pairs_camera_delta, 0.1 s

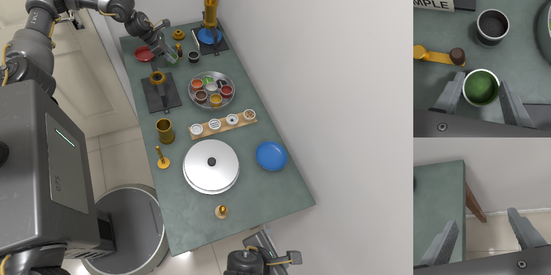R 191 295 641, 56 10 82, 44 81 -40, 70. L -155 -367 1066, 52 30 80, 17 88 -45, 49. Base. Camera 1697, 2 -45 -89

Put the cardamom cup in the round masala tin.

R: position x=+0 y=+0 z=+0 | L: position x=+5 y=-11 z=-25 rotation rx=+0.1 ry=-1.8 rz=-3.6 grip=-6 | base forward=+0 left=+0 turn_left=+0.0
